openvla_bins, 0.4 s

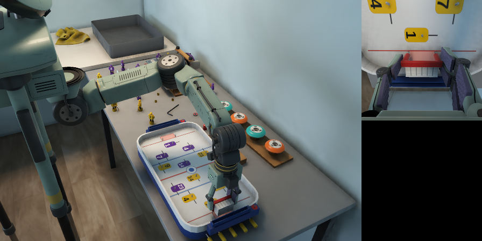R 124 244 963, 0 81 59, 90 -25 36, 65. Base. Camera 1608, 0 -81 -59

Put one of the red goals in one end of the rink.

128 131 130 128 128 128 120 128 128 128
